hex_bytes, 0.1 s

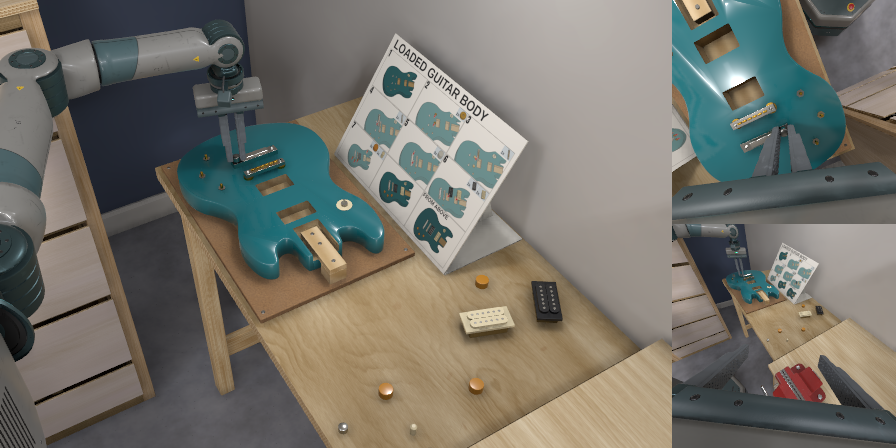R 46 732 373, 11 67 74, 99 3 -17, 128. L -216 1011 1251, 0 100 0, -97 0 -23, 15. Base. Camera 1101, -1 70 72, 100 1 0

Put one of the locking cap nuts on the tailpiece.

8008008008008008000008018008007FC7E7AAFEF6800800800
